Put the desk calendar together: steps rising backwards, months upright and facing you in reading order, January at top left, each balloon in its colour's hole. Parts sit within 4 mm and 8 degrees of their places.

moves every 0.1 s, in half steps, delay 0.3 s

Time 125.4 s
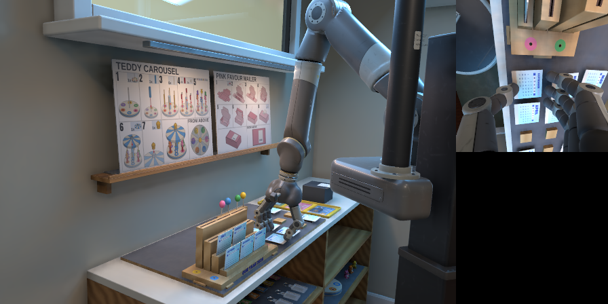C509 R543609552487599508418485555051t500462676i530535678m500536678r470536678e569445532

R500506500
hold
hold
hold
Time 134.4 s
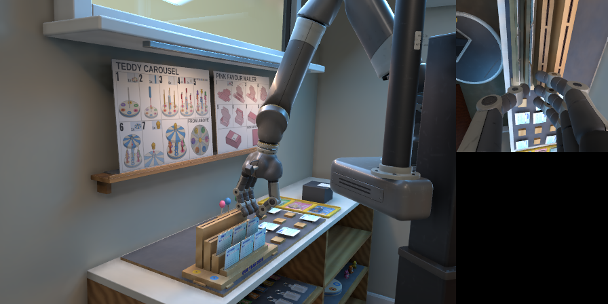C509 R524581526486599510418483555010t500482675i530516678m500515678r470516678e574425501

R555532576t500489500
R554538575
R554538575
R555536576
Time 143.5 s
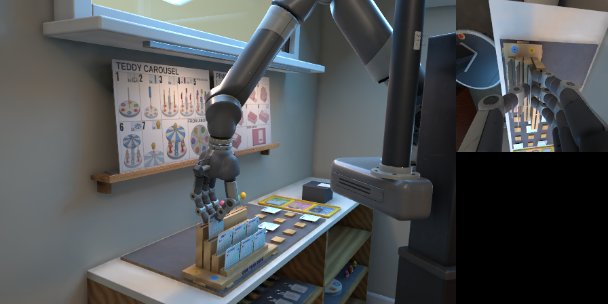C509 R493578495495599515417488555000t500485676i530505678m500506678r470506678e557431486

R499506498
R499504498
R498502496
R499504498498500501500
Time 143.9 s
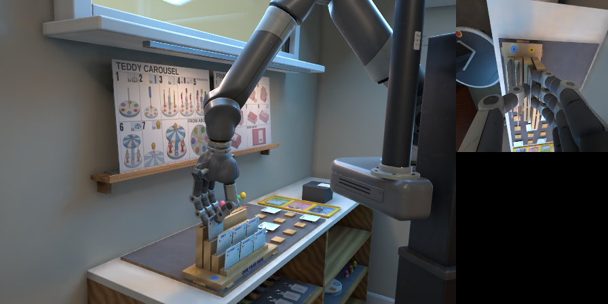C509 R493579494496599516417487555000t500485676i530505678m500506678r470506678e556432485

R503506503495500504500
R505508507490500507500
R506508508488500507500
R506506508488500507500
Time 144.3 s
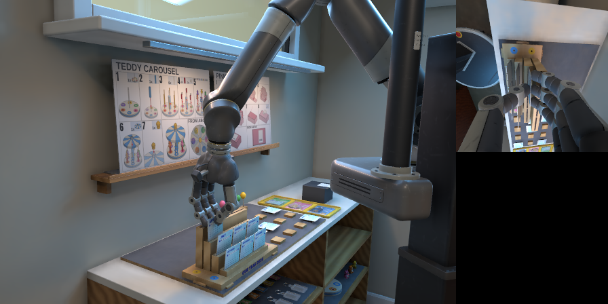C509 R493580494494599515418487555000t500485676i530505678m500506678r470506678e556432486

hold
R501500502
hold
hold
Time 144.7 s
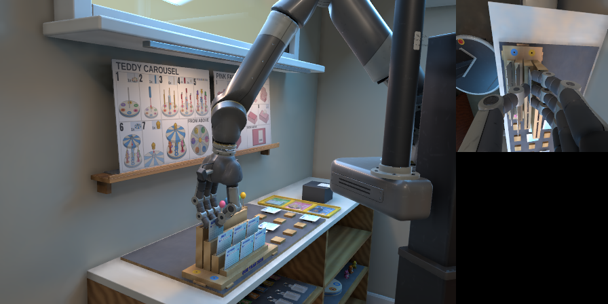C509 R494581496490599507418487556000t500485676i530505678m500506678r470506678e558432491

Rt500506498i500497499m500498499r500497499
Rt500502500i500499500m500499500r500499500
R502498499t500499500i500501500m500501500r500501500
Rt500498500i500502500m500502500r500502500
Rt500497500i500503500m500504500r500503500
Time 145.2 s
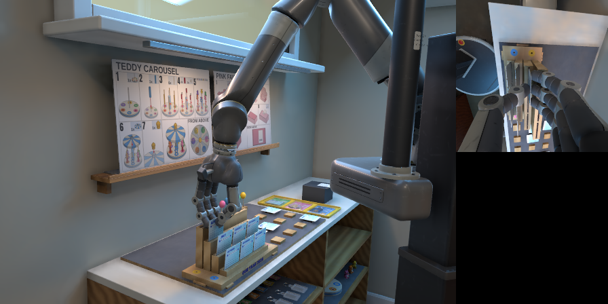C509 R494581496490599507418487556000t500485676i530506678m500506678r470507678e558432491

Rt500496500i500504500m500504500r500504500
Rt500497500i500506500m500506500r500506500
Rt500500499i500507500m500505500r500505500
Rt500502500i500505500m500504500r500504500
hold
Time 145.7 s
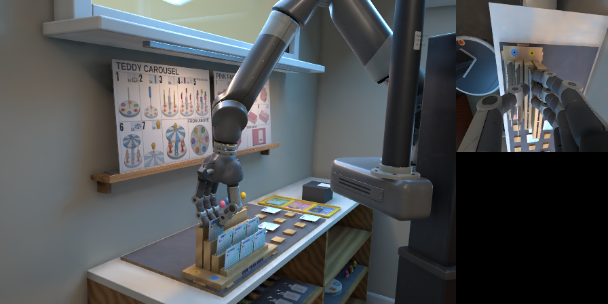C509 R494581496490599507418487556006t500481676i530509678m500510678r470510678e558432491

hold
hold
hold
hold
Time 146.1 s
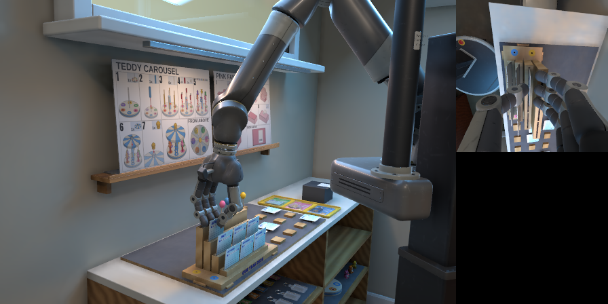C509 R494581496490599507418487556009t500482676i530515678m500515678r470515678e558432491

R500482500
R499464503
R494454522
R486456548t500496500i500504500m500504500r500504500
R477468578t500488500i500512500m500512500r500512500
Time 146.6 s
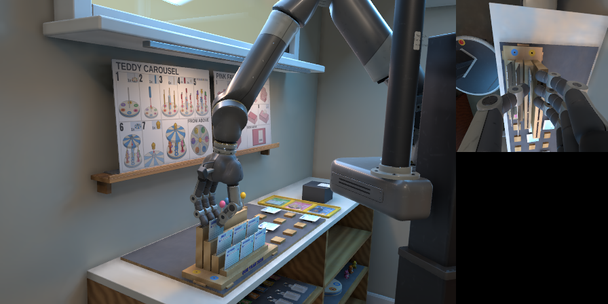C509 R494579496490599507418487556009t500483676i530515678m500515678r470515678e561430491

R472484597500500500500t500480500i500517500m500518500r500518500
R479498607501500502500i500517500m500517500r500517500
R491508609
R510524603
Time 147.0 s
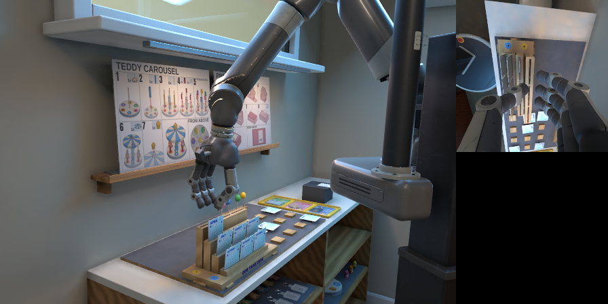C509 R490570508490599507418487556022t500476676i530522678m500522678r470522678e564430498

R523536599501500502500
R534546592
R540550587
R542552586
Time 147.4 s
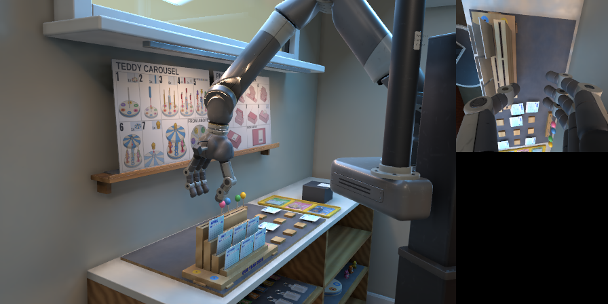C509 R490574532489599507418487556050t500463676i530536678m500536678r470536678e563435510

R541552589503500503500
R541552589
R539550585
R539554579
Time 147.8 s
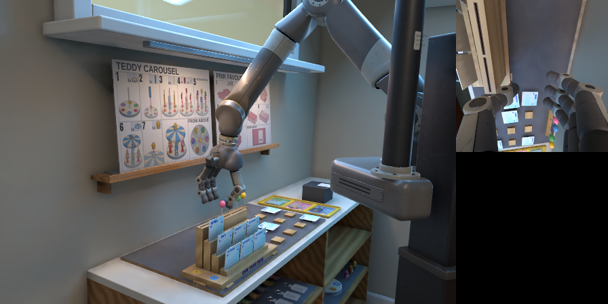C509 R498585551489599508418486556050t500462676i530536678m500536678r470536678e563441522

R533556571501500502500
R522552545
R510542518
R502524504
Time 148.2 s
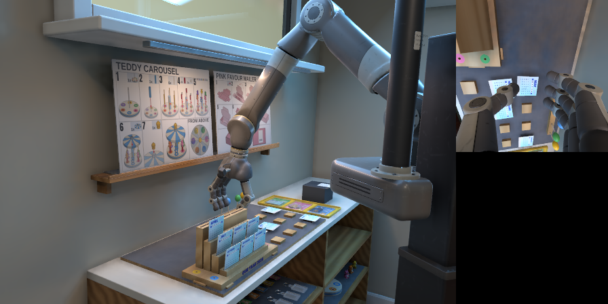C509 R507597570488599508418485556050t500462676i530536678m500536678r470536678e565450536

hold
hold
hold
R499500498
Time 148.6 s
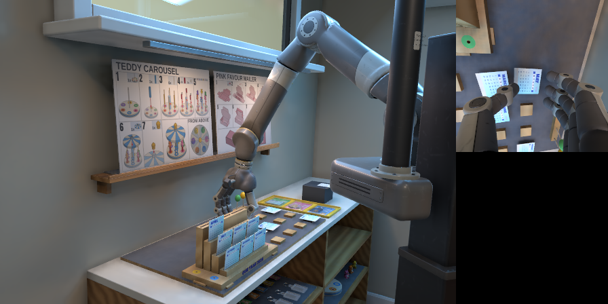C509 R508605574487599508418485555050t500462676i530536678m500536678r470536678e564455539

hold
hold
hold
R501512497
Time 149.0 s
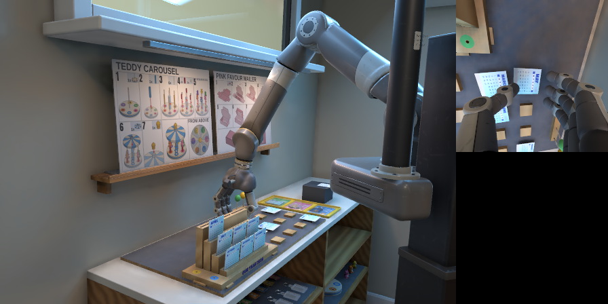C509 R508605574487599509418484555050t500462676i530536678m500536678r470536678e564455539

R500524496
R501524497
R500516500
R496508502
R492504506
